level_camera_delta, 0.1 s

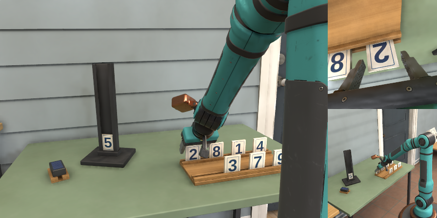R 96 350 857, -16 75 64, -97 0 -23, 73. Camera 413, -1 23 97, 100 2 0

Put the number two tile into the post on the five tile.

R498500500
